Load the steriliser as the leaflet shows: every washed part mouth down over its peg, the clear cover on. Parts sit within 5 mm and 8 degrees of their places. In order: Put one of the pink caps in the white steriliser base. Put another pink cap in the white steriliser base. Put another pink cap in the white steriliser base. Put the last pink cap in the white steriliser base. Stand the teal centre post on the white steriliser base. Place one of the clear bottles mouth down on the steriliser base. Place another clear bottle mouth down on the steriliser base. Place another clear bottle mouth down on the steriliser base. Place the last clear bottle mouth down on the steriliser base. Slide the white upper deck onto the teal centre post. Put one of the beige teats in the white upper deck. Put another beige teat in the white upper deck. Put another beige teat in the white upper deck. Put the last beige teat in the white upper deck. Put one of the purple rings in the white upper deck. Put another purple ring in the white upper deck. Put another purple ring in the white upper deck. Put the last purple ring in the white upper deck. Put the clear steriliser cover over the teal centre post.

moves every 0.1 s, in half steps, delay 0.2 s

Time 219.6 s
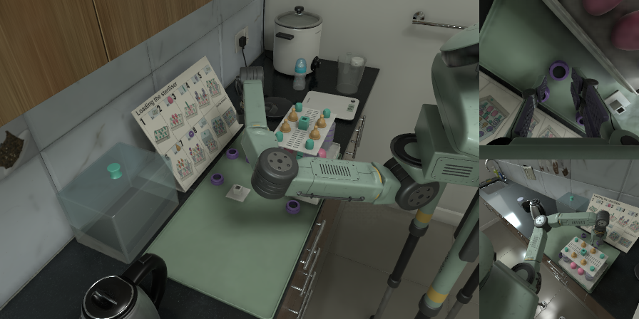C540 R507695501500600500527500404040e517648412

R500504500
R500500500
hold
R500500500500500500522
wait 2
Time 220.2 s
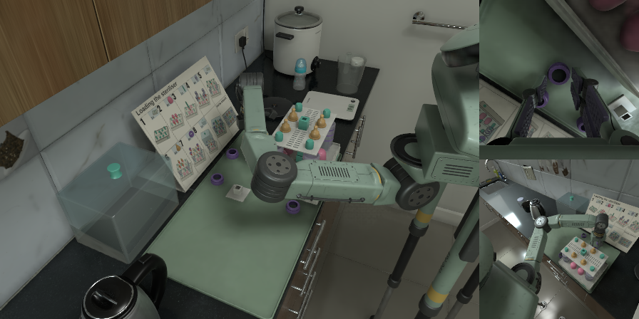C540 R507697501500600500527500404040e517649412

hold
hold
hold
R500508500
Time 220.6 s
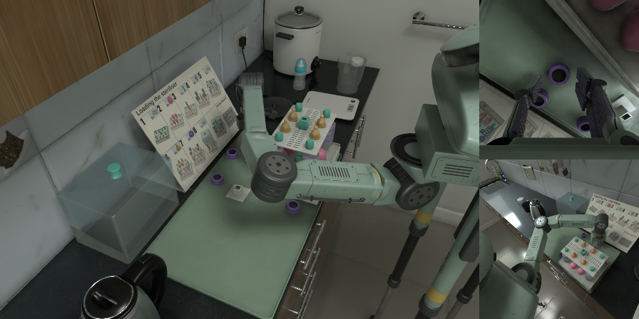C540 R507697501500600500527500404062e517649412

R501522502
R500530500
R500528500
R500522500
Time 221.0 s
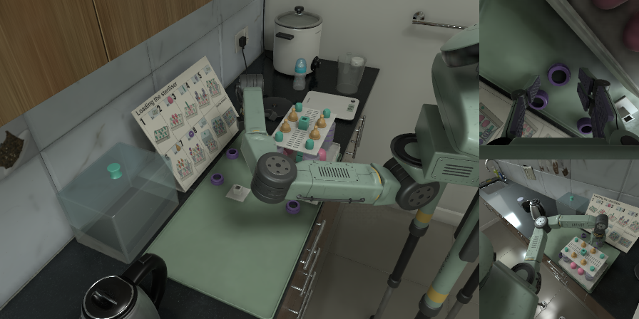C540 R507701501500600500527500404062e516651411

hold
hold
hold
R500500500500500500473
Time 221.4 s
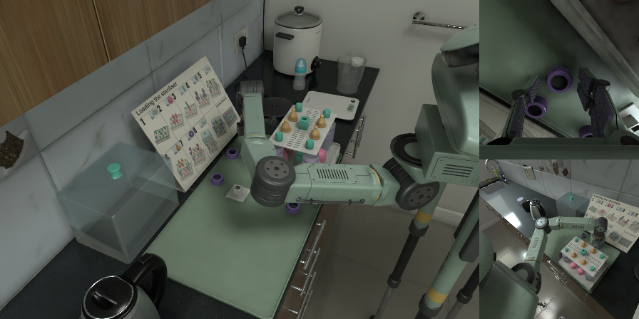C540 R507704501500600500527500404062e516652411

hold
hold
hold
hold
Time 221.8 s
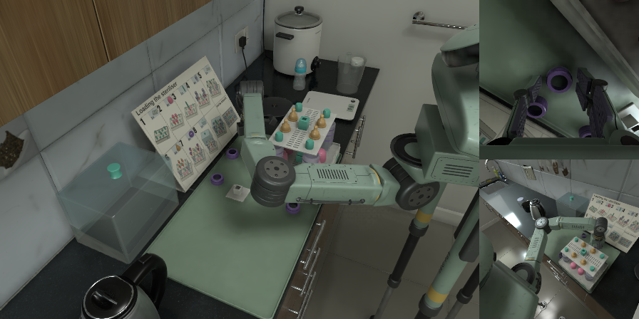C540 R507704501500600500527500404050e516652411

hold
hold
hold
R500488500500500500504
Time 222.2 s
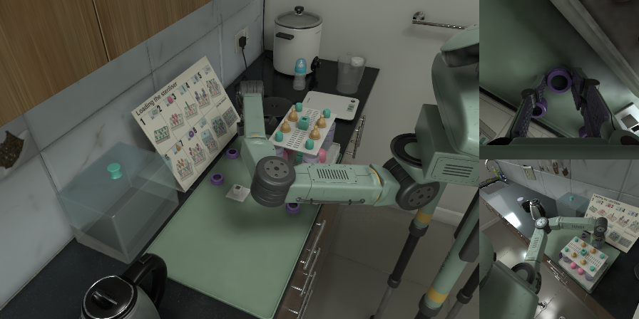C540 R507704501500600500527500404042e516652411

R500468500
R501442497
R503420496
R504402491500498500500
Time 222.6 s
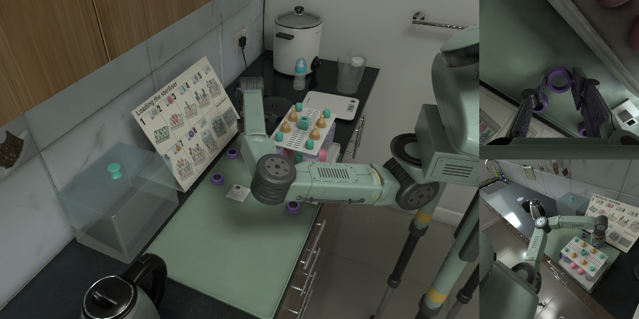C540 R507697501500600500527500404042e517649411

R509396486500496500500
R514398479500492500500
R519400472500488500500
R523404463499484498500
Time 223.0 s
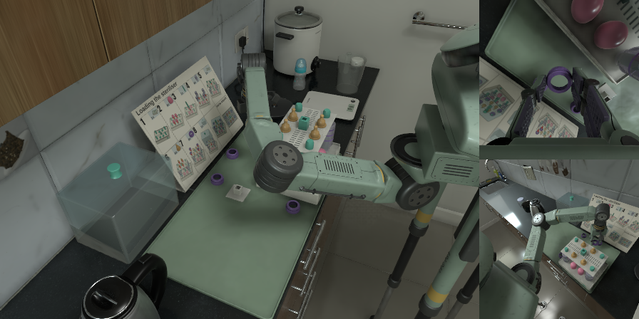C540 R509675498500600501530501405042e520638411

R527410454499484498500
R533418443497484499500
R539428433498484501500
R543448429500484500500
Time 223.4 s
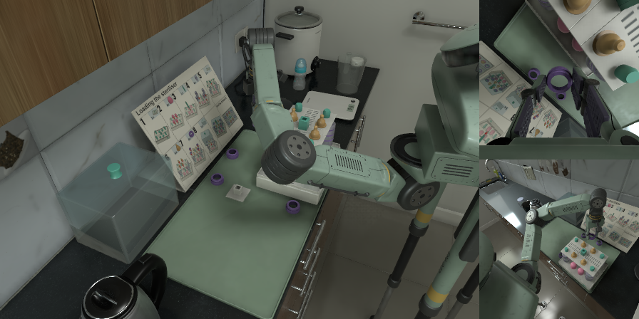C540 R515656488500600501541501409042e525628404

R544472426499486498500
R537494434498490496500
R528508451499494498500
R516512471
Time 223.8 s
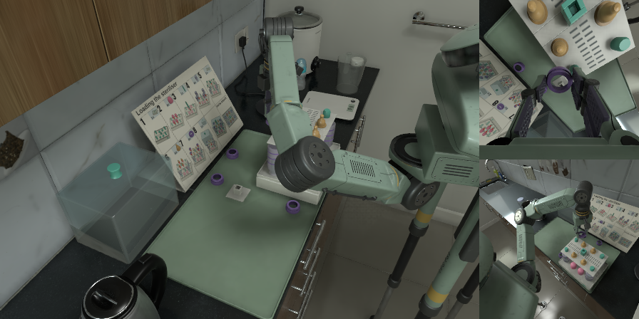C540 R524648472499600501550501414042e531625391

hold
hold
R500502500
hold
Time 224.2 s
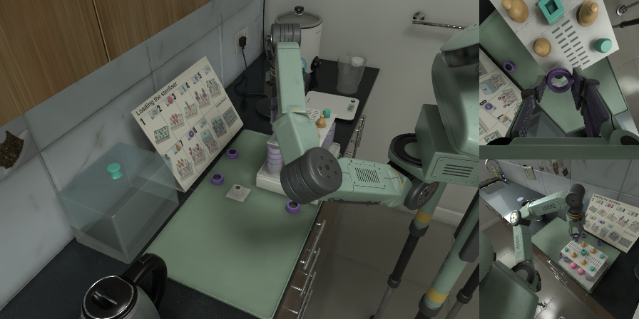C540 R526650469500600500551501414042e533627387

R500506500
R501516502
R499526503
R498530501
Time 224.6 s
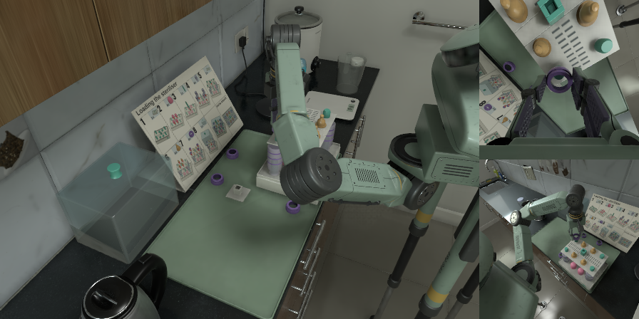C540 R526651469500600500551500414042e532627387

R500530500
R500526500
R500518500
R500508500
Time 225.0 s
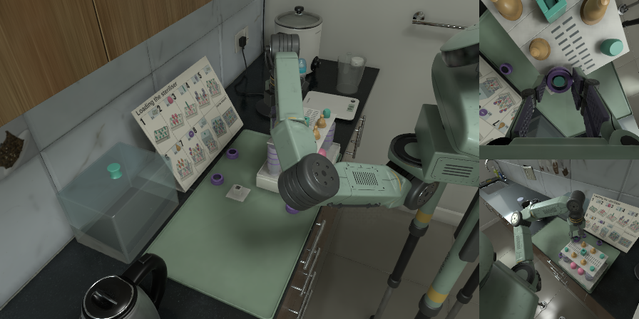C540 R526658469500600500551500414042e531630386

hold
hold
R500500500500500500520
hold
hold
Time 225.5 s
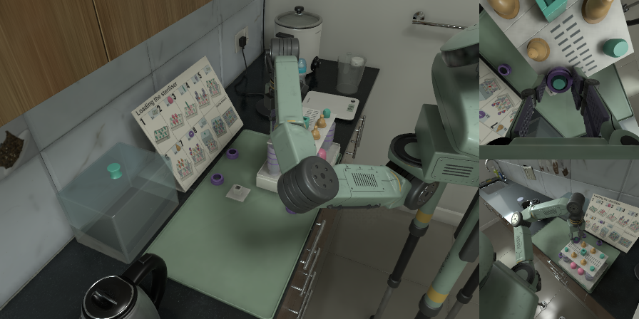C540 R526659469500600500551501414042e531631385

hold
hold
hold
R500488500
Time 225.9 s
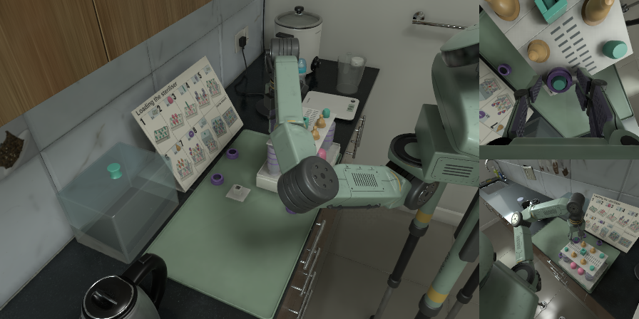C540 R526659469500600500551501414062e531631385

R497470499
R487458500499502498500
R468458504499508498500
R446474506500514500500
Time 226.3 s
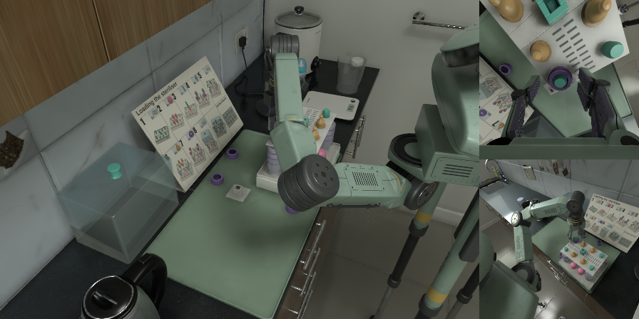C540 R525654469500600500551500414062e532629387

R428502509498520501500e497490515
R416526509498524501500e494500514
R412540509501530502500e480524518
R407554509501534502500e479528516
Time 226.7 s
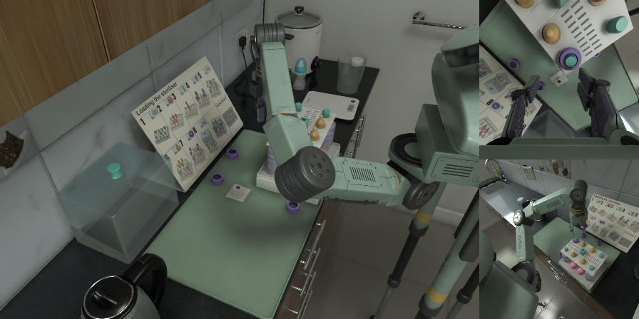C540 R512651471501600499540499408062e530628391

R410560510501536502500e485518515
R418566508501534502500e482528517
R426574506501534502500e478542514
R436584507501532502500e481542510
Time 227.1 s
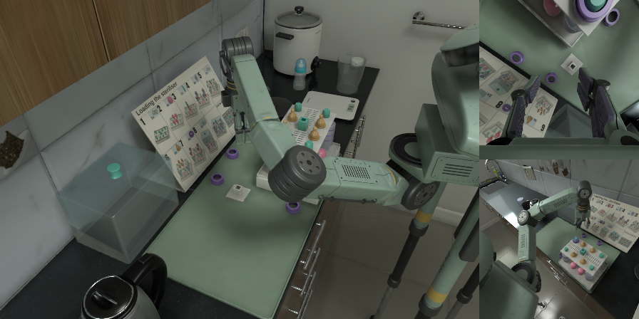C540 R491664473501600500513500401062e525634396

R446592506499530503500e488528504
R462594505499524503500e492528498
R474594503501516502500e492536493
R485584501e493540490
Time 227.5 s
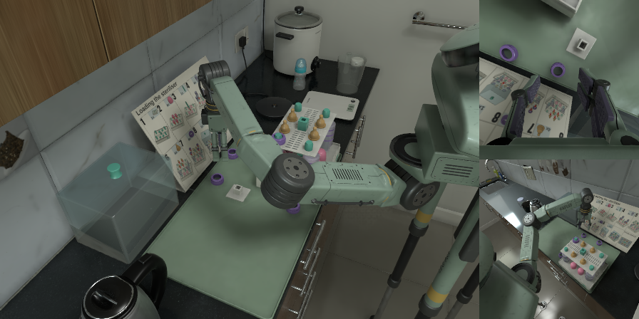C540 R480680474501600499494499400062e522641397

R494560501501502502500
R500536500
hold
hold
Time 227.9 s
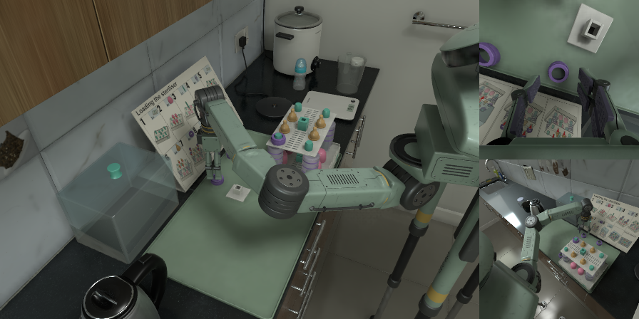C540 R478696475501600500488500401062e521648396

hold
R500514500
R498528501
R498534501
